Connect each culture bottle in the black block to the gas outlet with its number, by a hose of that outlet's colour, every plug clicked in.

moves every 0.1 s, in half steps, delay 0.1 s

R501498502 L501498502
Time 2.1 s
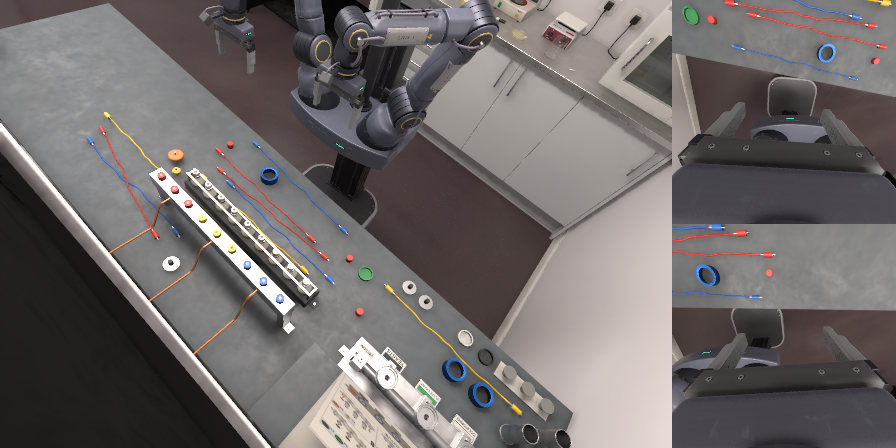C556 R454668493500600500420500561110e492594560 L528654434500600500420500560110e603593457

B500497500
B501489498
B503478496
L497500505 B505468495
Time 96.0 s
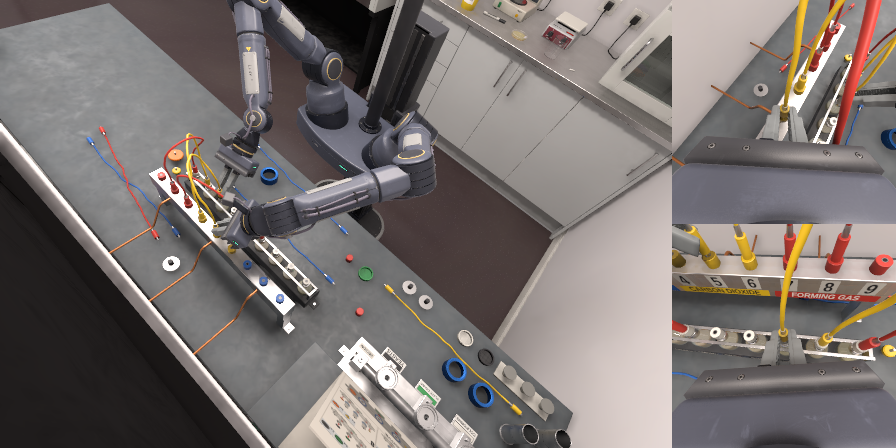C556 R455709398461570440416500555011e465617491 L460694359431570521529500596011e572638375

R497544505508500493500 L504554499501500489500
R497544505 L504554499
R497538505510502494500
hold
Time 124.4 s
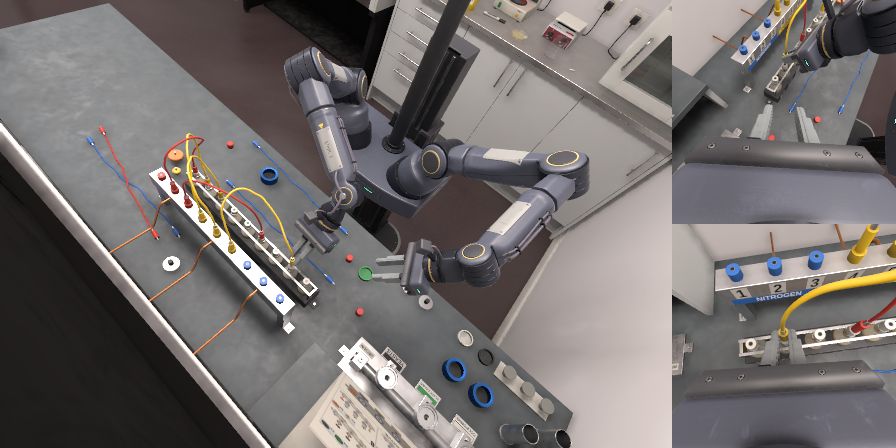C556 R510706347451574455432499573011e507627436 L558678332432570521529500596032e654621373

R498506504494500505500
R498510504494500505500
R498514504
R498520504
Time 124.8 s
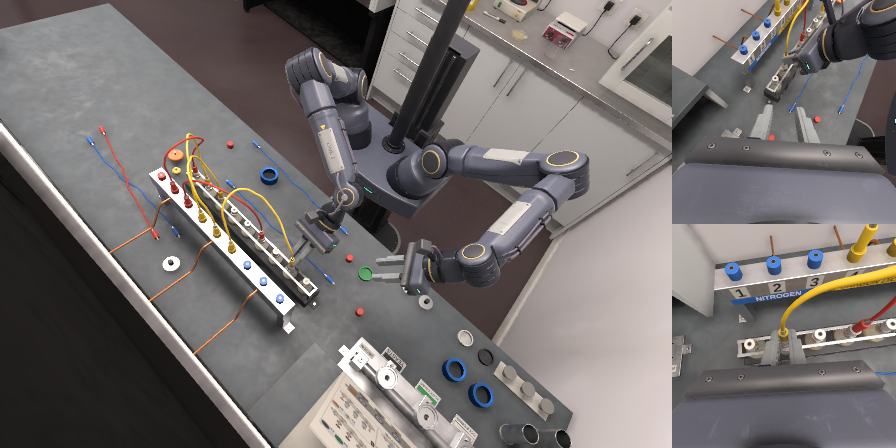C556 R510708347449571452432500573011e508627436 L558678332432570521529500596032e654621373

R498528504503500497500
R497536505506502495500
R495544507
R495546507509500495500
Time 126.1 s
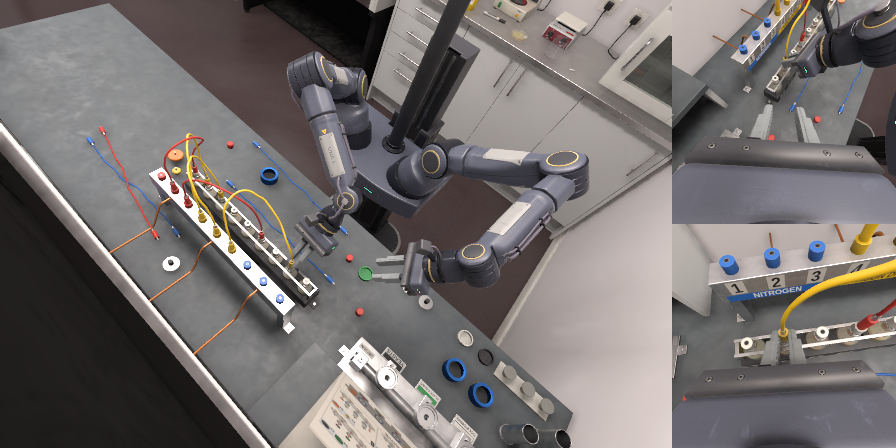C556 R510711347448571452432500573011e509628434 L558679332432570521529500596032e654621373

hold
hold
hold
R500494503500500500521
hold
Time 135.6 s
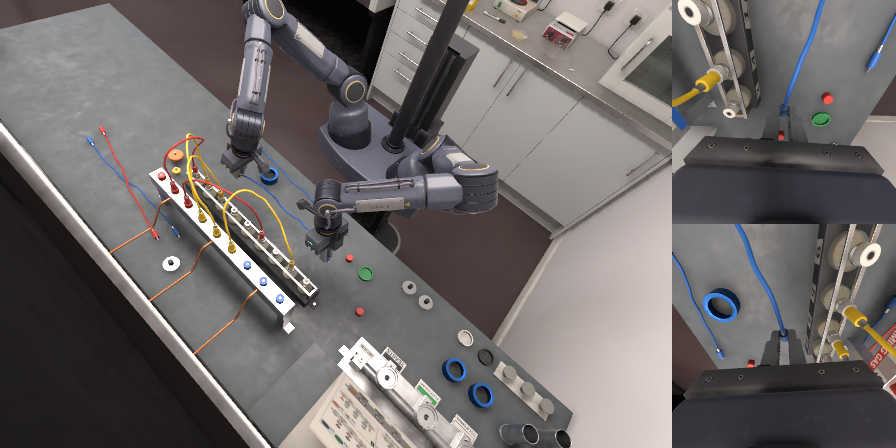C556 R465711419485599509434497425011e477623486 L533711355510599488573501568011e601626360

R533474474471536491500 L495468494517486525500
R533476474471540494500 L498470491516486524500
R533478474471540494500 L499470493516484524500
R531478475471540494500 L501472492514484522500
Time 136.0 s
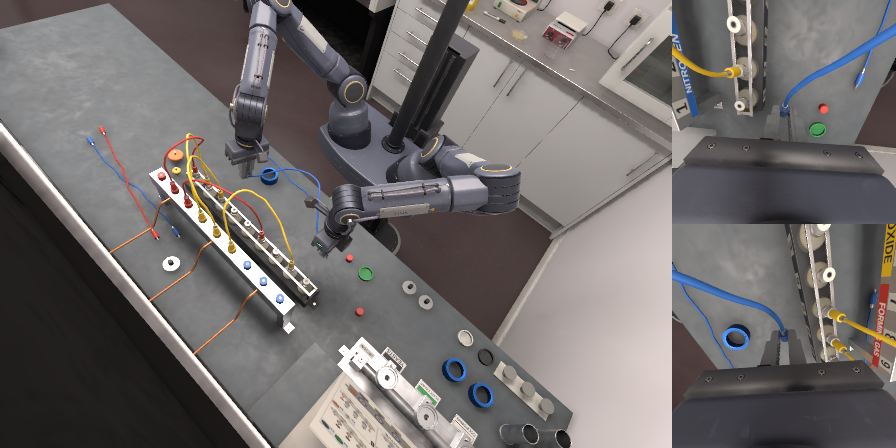C556 R471705413492599489417488446011e480619492 L531704354492600501566504575011e612624360

R531478475469540495500 L498470491514486522500
R531476475469540495500 L498470491516486524500
R529476475471540494500e523476511 L499468490514484525500
R529476475471540494500e525476507 L499470490514484525500e544510496
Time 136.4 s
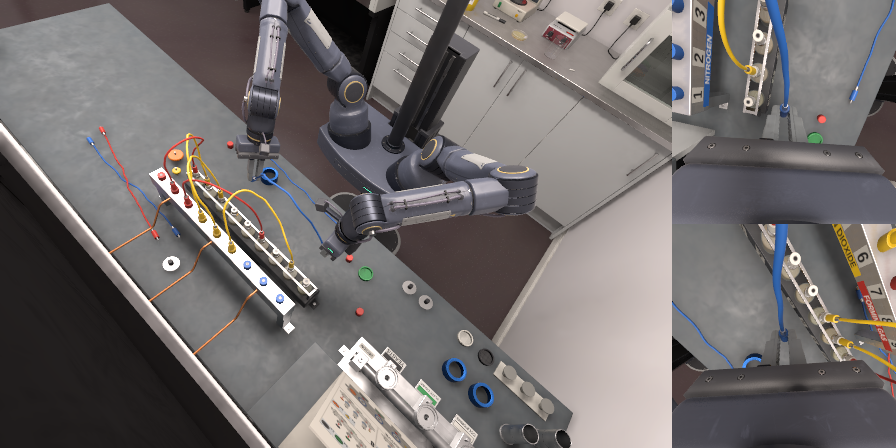C556 R478701407490595470405482476011e485613496 L531697352475596510556506583011e621624360

R530476476471540494500e531474502 L498470491516486524500
R530474476471540494500 L498470491514486522500
R528474478472540495500 L498468491514486522500
R528474478471542494500 L498466491516486524500
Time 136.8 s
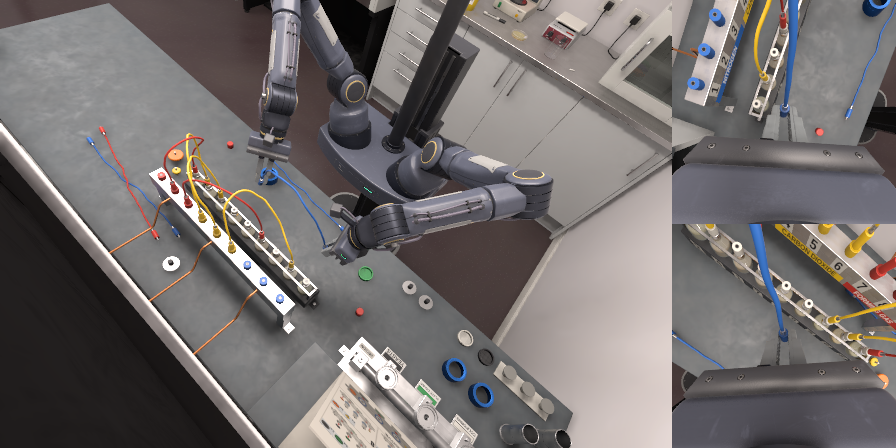C556 R483696402483587454401485508011e492607497 L530691349457589516545505589011e630625360

R527476476471542494500 L499468490516486524500
R524476479472540495500 L497468487514486522500
R520480480475536496500 L487474482513486521500
R513486481478530496500 L476480476510490518500
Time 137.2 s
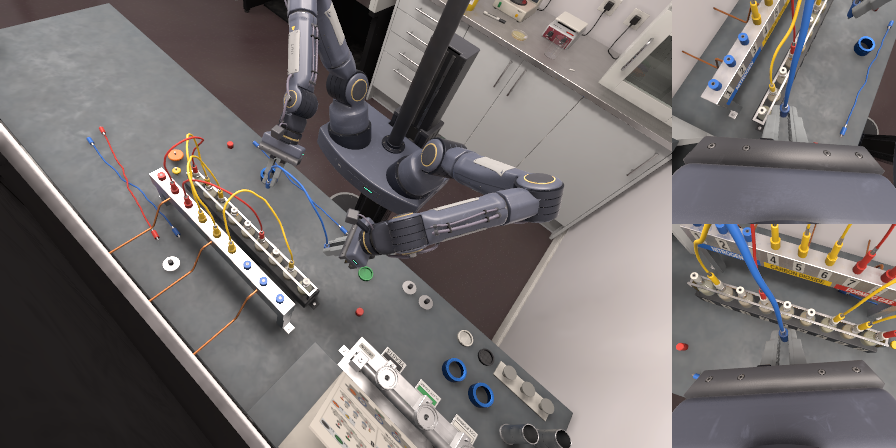C556 R489691396470577444408493539011e500601494 L529684347441578520535502594011e638628360

R503498482485520498500 L460490463506494510500
R495504483492510499500 L445498453502496506500
R487510485496506498500 L431506446
R485512486 L428510446
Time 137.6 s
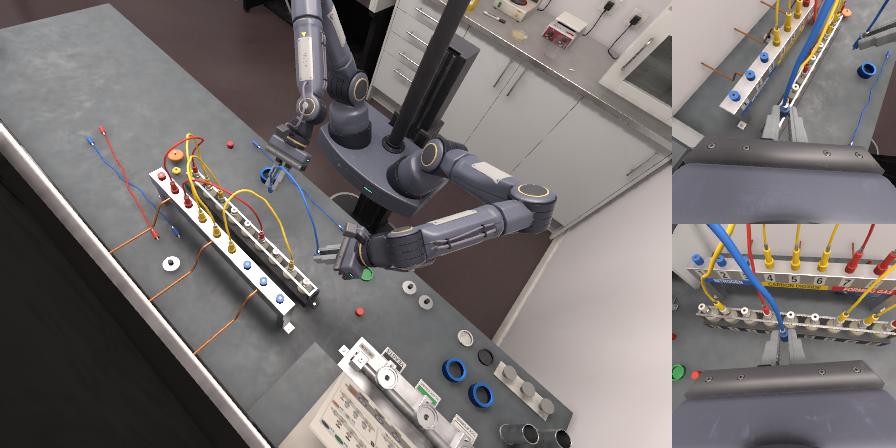C556 R490690391463571440416501554011e500602488 L520682337433571521530499596011e629636353

R483516483 L426510456
R481518482 L428510473500498500500
R477522480 L429508496
R475526477 L431508515e435520496
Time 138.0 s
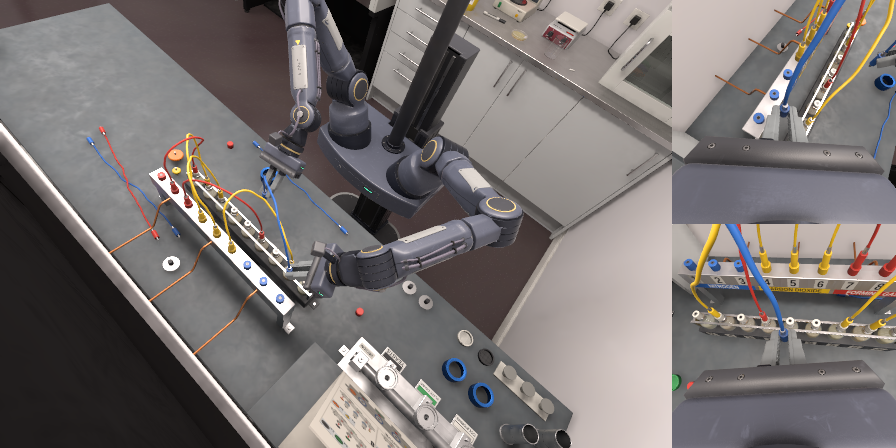C556 R487693388462571441416501555011e497604484 L506684329433571521529499596011e616641350

R475526474 L431508531e441516499
R473528473e469532468 L431508540
R475528474 L438510536
R479526479 L451514530
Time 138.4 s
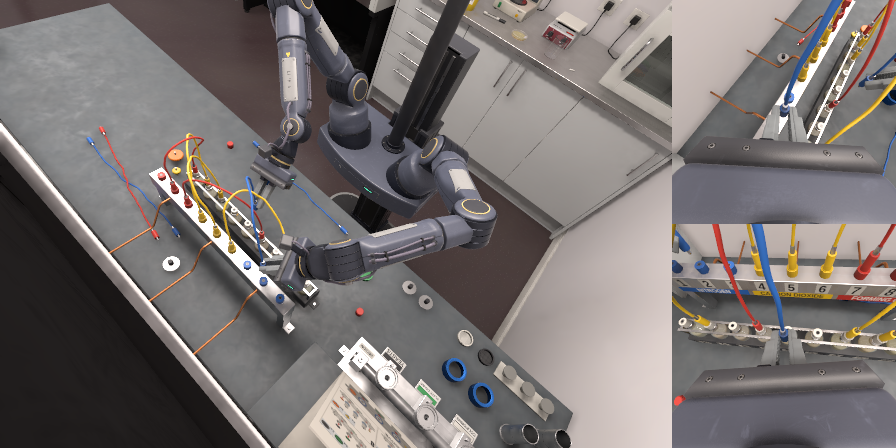C556 R481699382462571441416501554011e492610478 L490687334433571521529499596011e603644350

R485522483 L469514522
R491518489 L483514515
R496514495 L492512509
R499508498 L497506505
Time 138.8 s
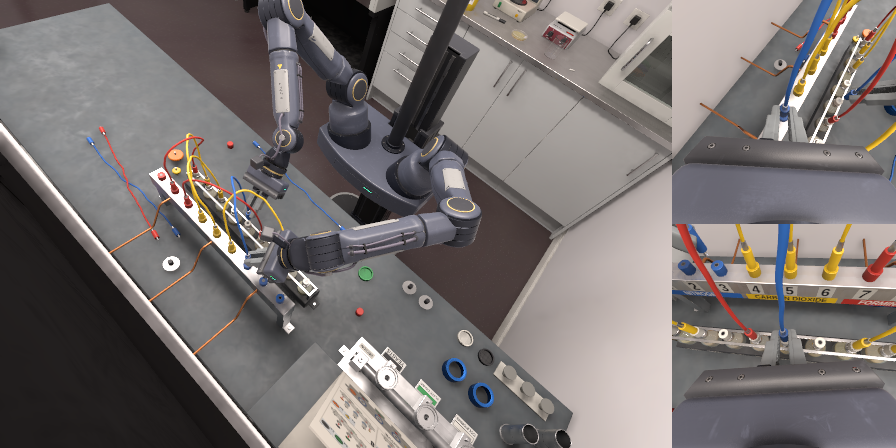C556 R477705378462571441416501555011e488614474 L483690339433571521529499596011e597645351

R500502500 L500502503
hold
hold
hold
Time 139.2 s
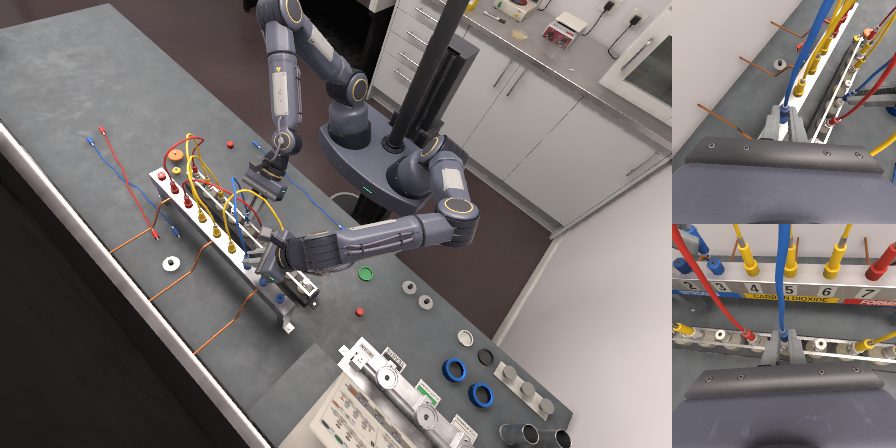C556 R477706377462571441416501554011e487615473 L482691339433571521529499596011e596646351

hold
R501502502 L503502503
R501504502498500501500 L503504503501500502500
R501508502 L501508502
R501510502 L501512502
R500516503 L503518500
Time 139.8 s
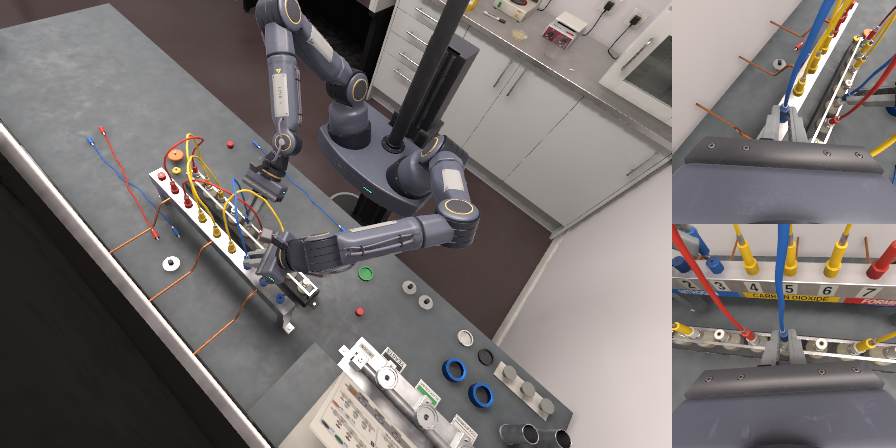C556 R477707377462571440416501554011e487616472 L482692339432570521529499596011e597647350

R500522503502500499500 L504524502499500498500
R498526504503502497500 L504530499499500496500
R497532505506502495500 L504540499501502492500
R498540507 L504546499501502489500
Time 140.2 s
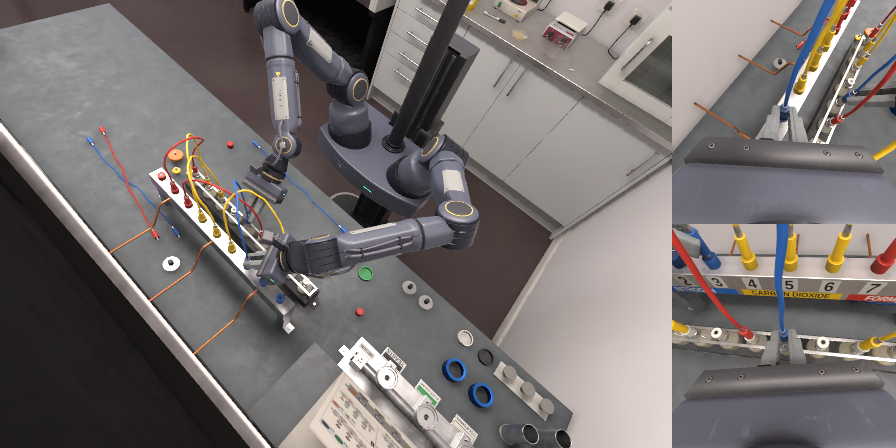C556 R477709377462570440416501555011e485618471 L482695339431569521529500596011e597648350

R498542507509500495500 L506550498499500487500
R498536507 L507546499
hold
hold
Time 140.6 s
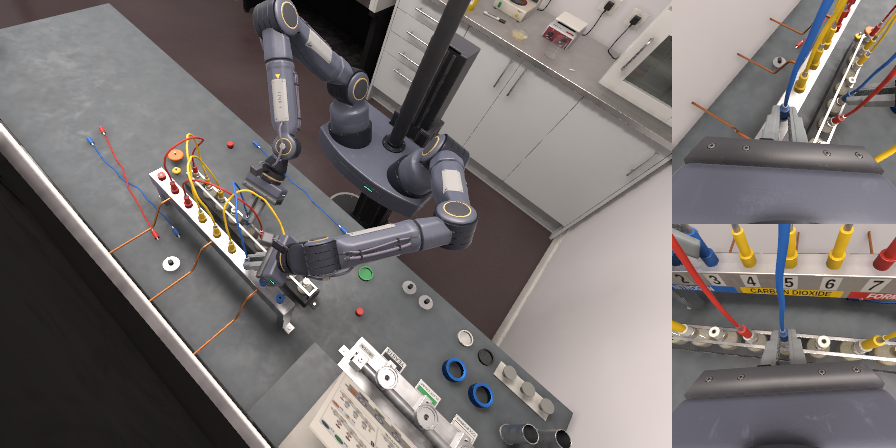C556 R477710377462570440416501554011e484619470 L482696339431569521529499596011e596649350

L507544499
R498528507506502495500 L504534499499500490500
R498518504505502496500 L504522499499500493500
R500506503503500497500 L503508500499500496500
R501496502500500500500 L501496502499500498500
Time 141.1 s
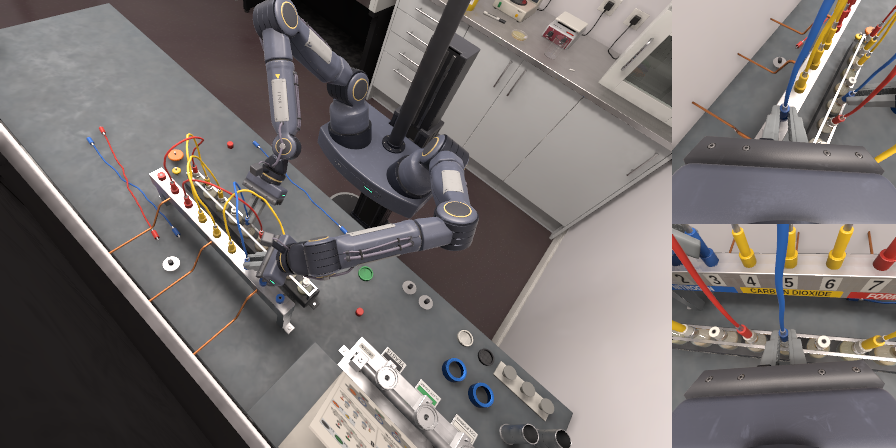C556 R477710377462570440416501554011e485619471 L482696339431570521529499596011e597649350

R501494502 L501494502
hold
L501492502500500500500
hold
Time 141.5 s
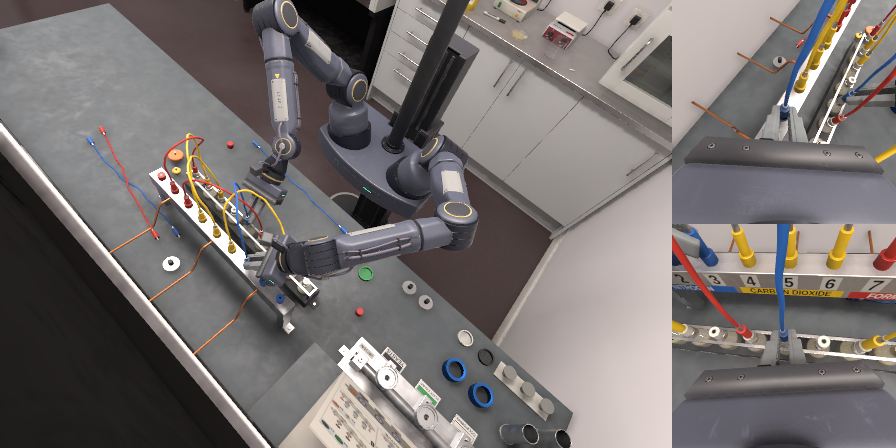C556 R477710377462570440416501554011e485618471 L482696339432570521529499596011e597648350

hold
R501494502498500501521 L501494502498500501521
hold
hold
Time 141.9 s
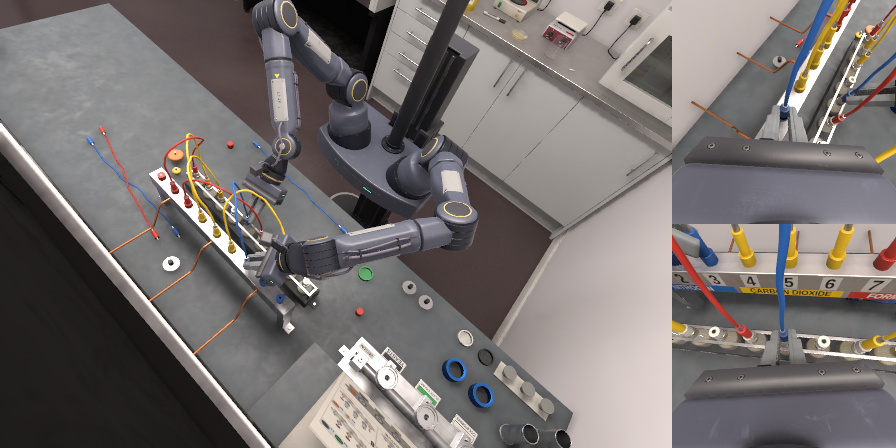C556 R477710377462570440416501554011e485618471 L482696339432570521529499596014e597648350

hold
L504502502
hold
R501500504
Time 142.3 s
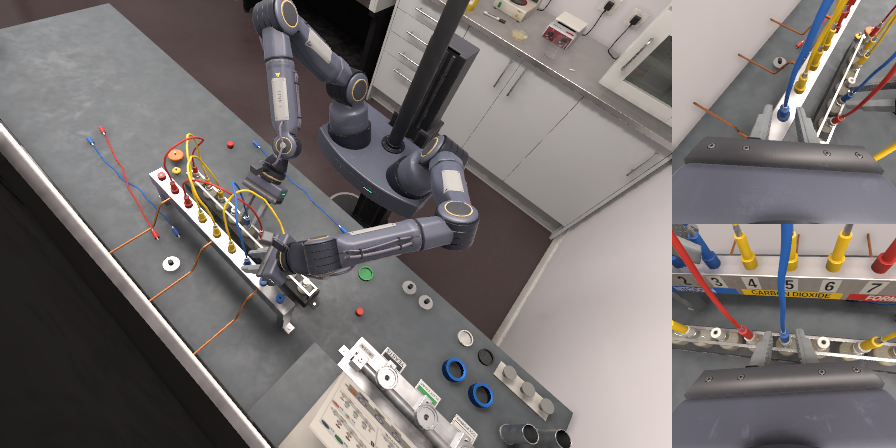C556 R477709377462570440416501554032e485618471 L482695339432570521529499596032e597647350

R504496507 L504496502
R506490510 L510490499
R513480518 L523480496
R520472525 L535474491
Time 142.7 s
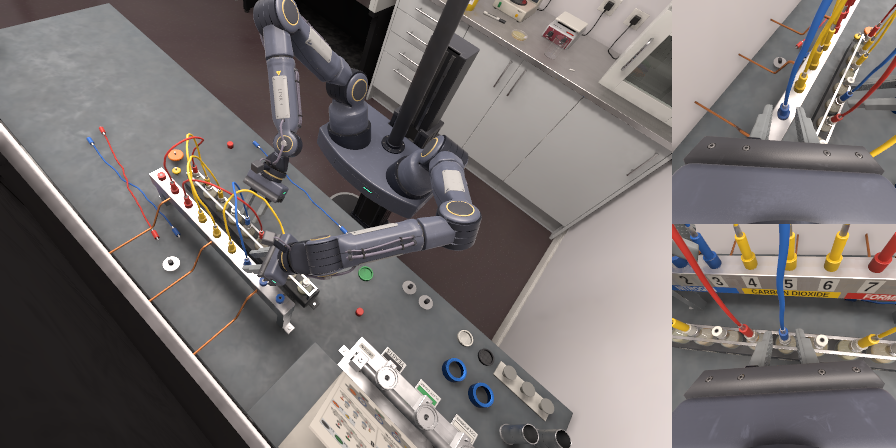C556 R478708379462570440416501555032e486616473 L484693338432570521529499596032e599646350

R526464533 L548468482
R532460536 L560466474
R539456538 L574466466e557492495
R540456539 L580470470
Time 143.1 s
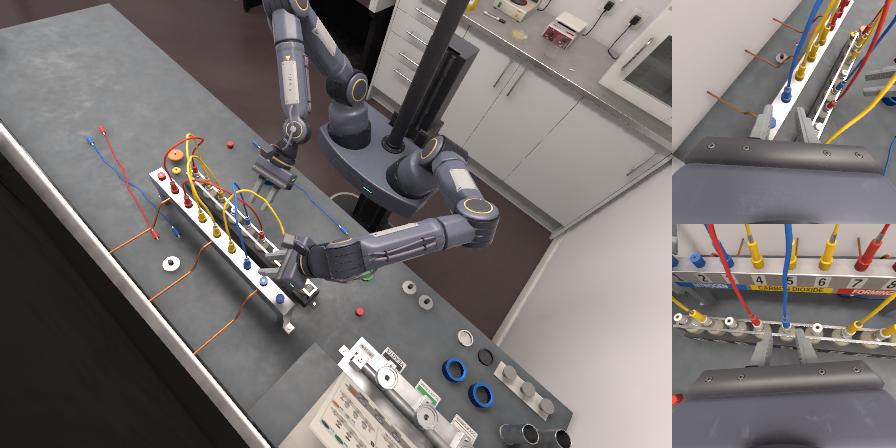C556 R484699387462570439416501555032e492609481 L497686333432570521529499596032e610643350

R540460539 L584474487
R539464538 L587476508
R533470535 L590484538
R529476533 L590488562
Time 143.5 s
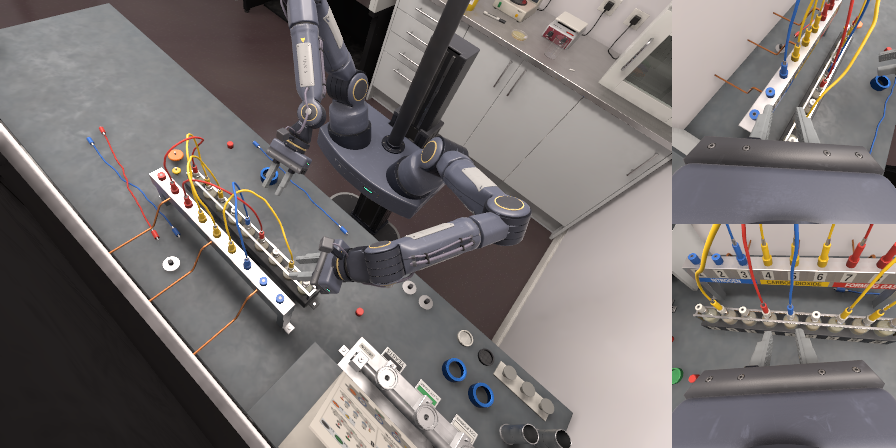C556 R492691394462570439416501555032e500602490 L515682334432570521529500596032e628637353

R528478532 L590490578
R528480532 L588492582e590462551
R525482529 L582494577e582470553
R522484526 L573494571e570472553
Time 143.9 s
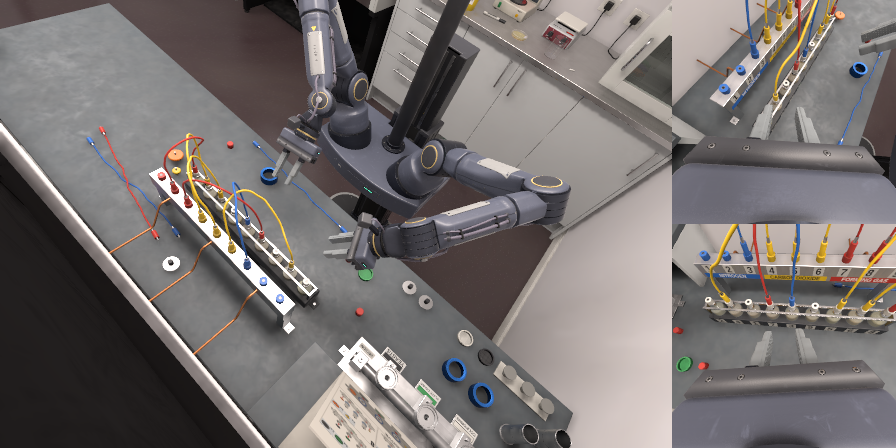C556 R498687401462570440416501554032e506599497 L534680350432570521528500596032e647628364

R516488518 L551494551
R509492511 L532496533
R504496505 L515498517
hold
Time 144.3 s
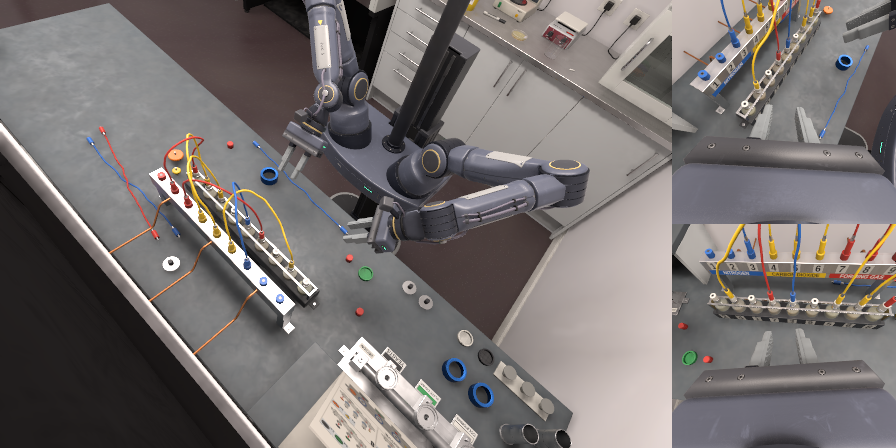C556 R500685403462570440416501555032e508597499 L542680357432570521529499596032e655624371

hold
hold
R498502510506496500500 L502502506497502497500
R493506519511492501500 L504508510495504491500
R488512535520488501500 L503516519490504482500
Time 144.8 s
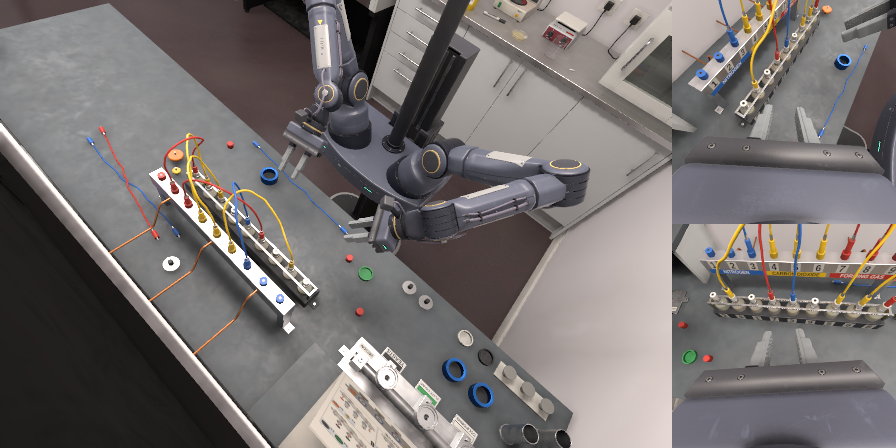C556 R500686403462571440416500554032e508597500 L542680358432571521529500596032e655624371

R483518547530482503500 L504522526486506475500
R479522555537478505500 L507526532481510469500
R478524562542474506500 L509530535478510466500
R477526568544472504500 L511532533478510466500
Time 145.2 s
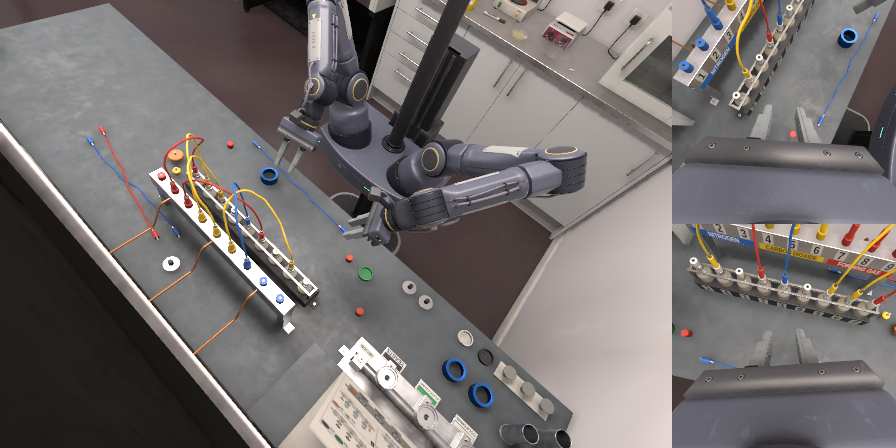C556 R497689412467581451410489542032e510597505 L543685362446583517535504594032e647616374

R477526568544472504500 L511530533480510465500
R477524565544472504500 L511528533478510463500
R476524566544472504500 L511528533477510465500
R474522568544472504500 L511528530478510466500
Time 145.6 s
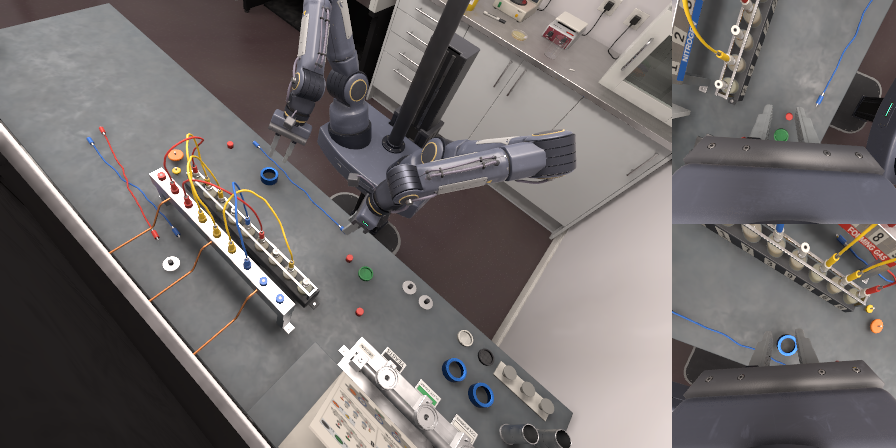C556 R491696428473593476404475514032e509597507 L545692370474597503544509589032e632609376

R474522568544472504500 L511526530478510466500
R474522568545472506500 L511526533480510465500
R473522569545472506500 L511526533480510465500e419516478
R473520569545472506500 L511526533478510463500e413520480
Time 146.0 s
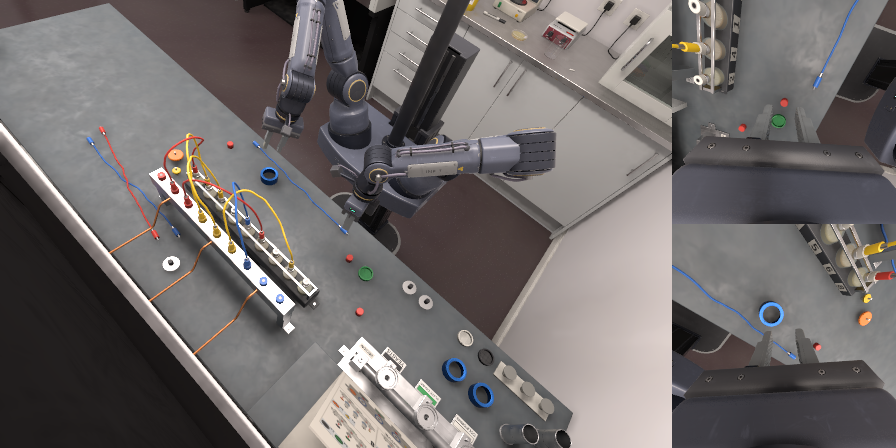C556 R486700440472596498405472489032e507598505 L547697376496599491552510585032e622609374

R473518566542474506500 L509524532477510465500e407520488
R472518568542474506500 L509522532477512465500
R473518566544472504500 L509522532480512465500
R472518565545472506500 L509522532480510465500
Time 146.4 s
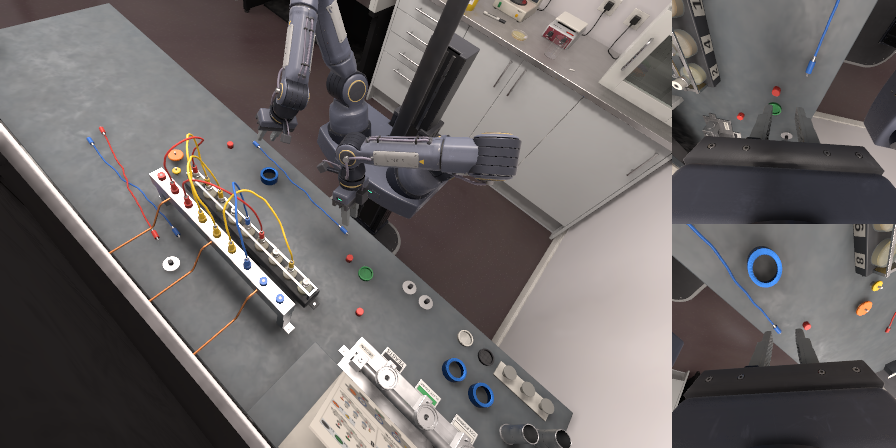C556 R480704454467592522410477462032e502601502 L549703382520594474561509579032e602613371

R472516565543472507500 L509522532480510465500
R472518562542474506500 L509524532479510468500
R476522558539476505500e459528472 L510526529481508469500
R482532546531482505500 L506536522485506474500
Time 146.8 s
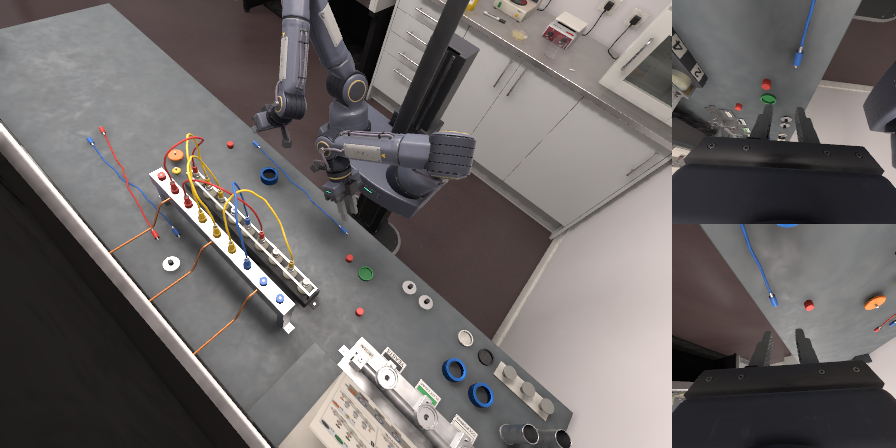C556 R474708468457580542421490439032e496604497 L551708389540581458568504573032e581619375

R487542530521488503500 L503546516490506482500
R493554517511492501500 L505556509495504491500e450548501
R501558507 L504560505
R504552502501500502500 L503554500
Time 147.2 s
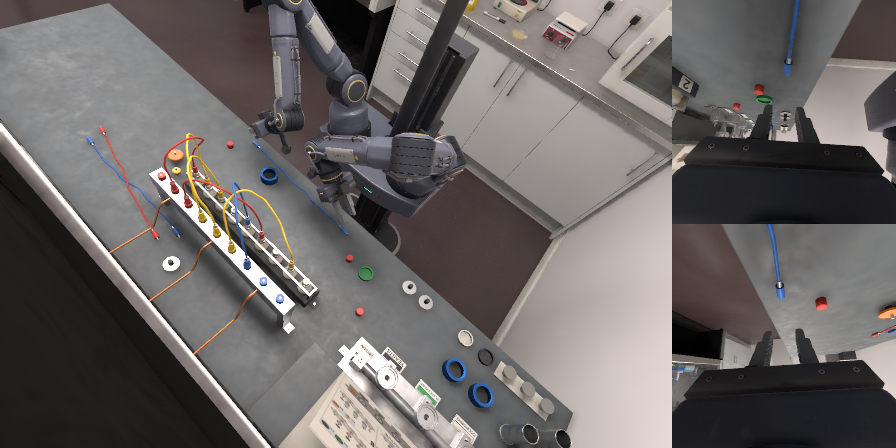C556 R470718475451571550428500430032e486612489 L551717392549571449572500570032e566629378

R503540500 L501542502
R503524500 L501524502
R503510500 L503510500500500500500
hold
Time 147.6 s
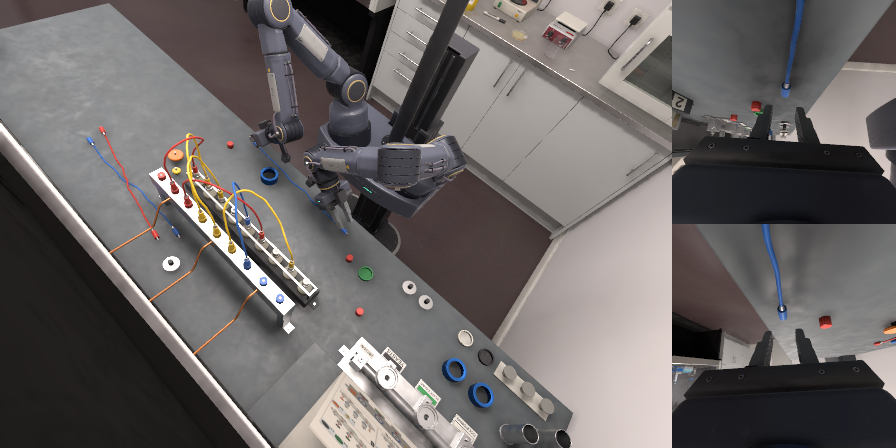C556 R470727475450570551428500430032e480619483 L551727392549571450571500570032e562634377

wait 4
L503500500
R503498500
hold
L503498500
hold
L503500500
R502504499 L503504500
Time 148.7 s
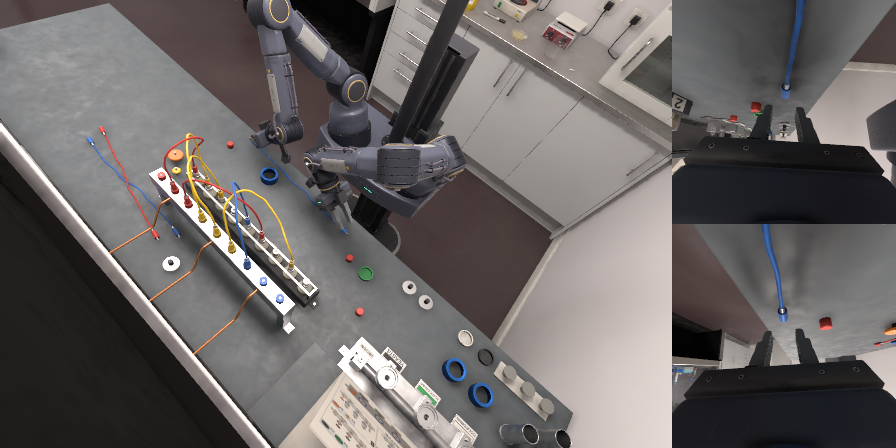C556 R470727475451571551428500430032e480620483 L551727392550571450571500570032e562635377

R502510499 L503510500
R502518499 L503520500
R503524500 L503526500
R503526500 L503526500
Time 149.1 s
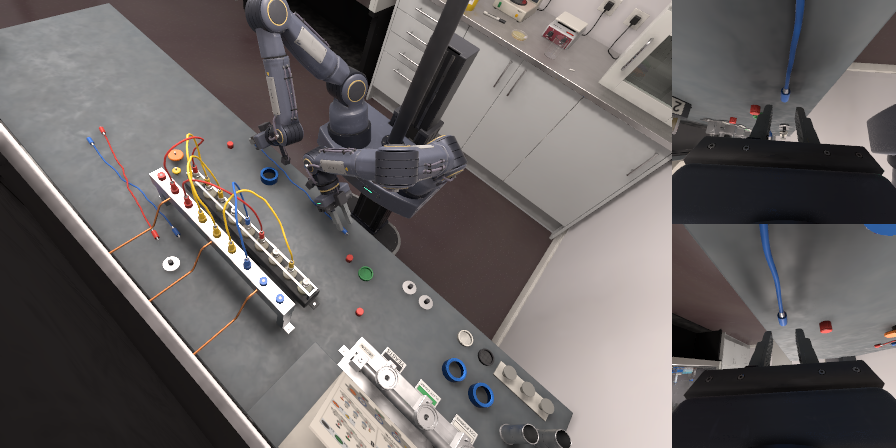C556 R470729475450570551429500430032e479622481 L552730392550571450571500570032e561636377

R503524500 L503524500
R503518500 L503516500
R503510500 L503508500
L503504500
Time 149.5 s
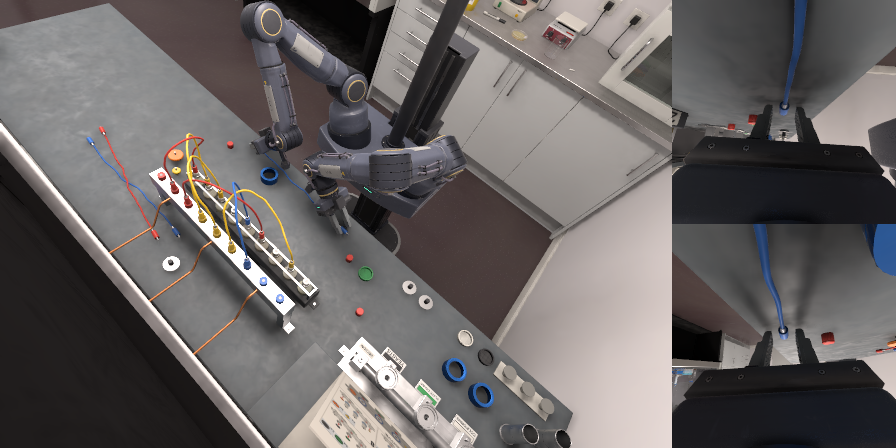C556 R470735475451570551428500430032e476626478 L552734392550571450571500570032e559639377

hold
hold
hold
R503498500500500500468 L500498500500500500468
hold
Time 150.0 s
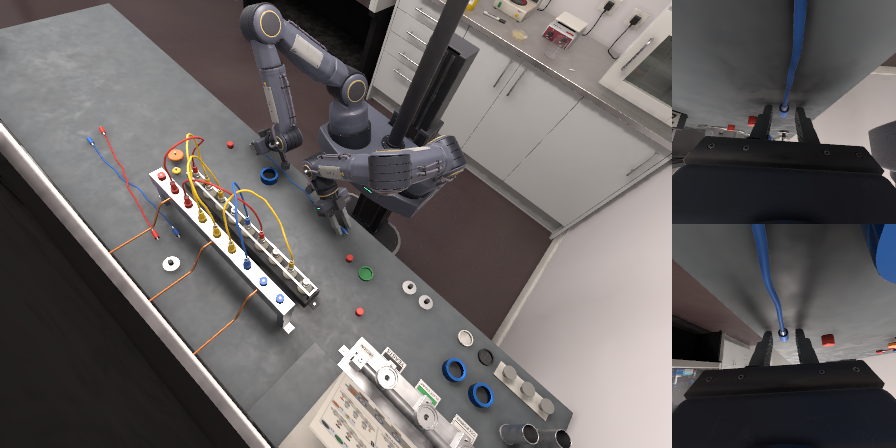C556 R470735475451571551428500430032e476627478 L552735392550571450571500570032e559640377

hold
L503500500
hold
hold
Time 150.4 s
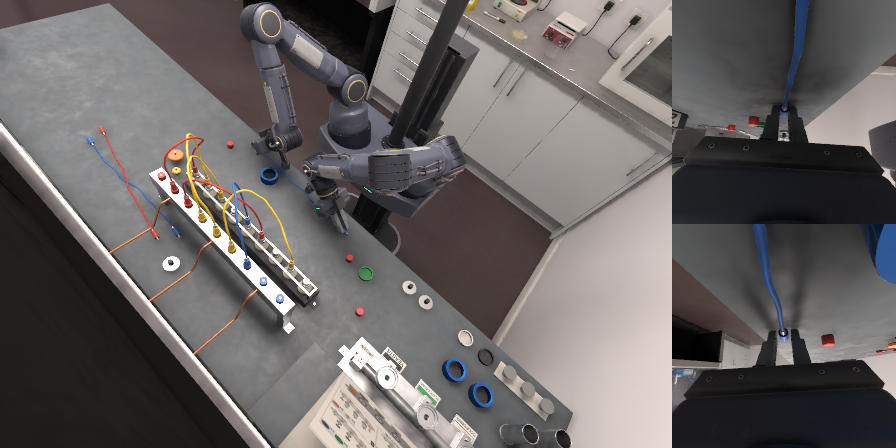C556 R470735475451571551428500430013e476627478 L552735392550571450571500570012e559640377

hold
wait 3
R503492500497500497500 L501494502503500503500
R504486499492500494500 L500486503507500508500e521488484
R507472496487500488500 L498472507512500514500
